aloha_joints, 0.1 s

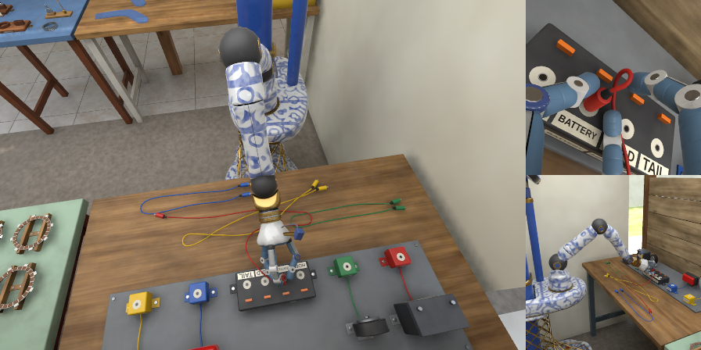R joints 13 45 14 104 -9 -30 76, 742 10 86, 88 11 -46, 19 -97 13, 32, tips 0 -22 147, 19 11 147, -25 13 147. Torso joints 480. Base. Camera 836 -33 764, -52 2 -85, 7 100 -2
[0.230, 0.785, 0.247, 1.818, -0.154, -0.522, 1.323, 0.23, 0.000, -0.022, 0.147, 0.019, 0.011, 0.147, -0.025, 0.013, 0.147, 0.480, 0.000, 0.000, 0.000]

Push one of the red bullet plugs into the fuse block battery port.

[0.240, 0.799, 0.251, 1.815, -0.165, -0.530, 1.329, 0.22, 0.000, -0.017, 0.147, 0.015, 0.009, 0.147, -0.028, 0.014, 0.148, 0.479, 0.000, 0.000, 0.000]
